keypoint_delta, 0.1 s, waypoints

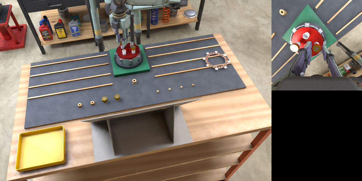R -93 778 927, 0 100 0, -84 0 54, 31. Base. Camera 926, -2 79 61, 100 3 0

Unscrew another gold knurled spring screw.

R500507500500500500500500500 B500500500
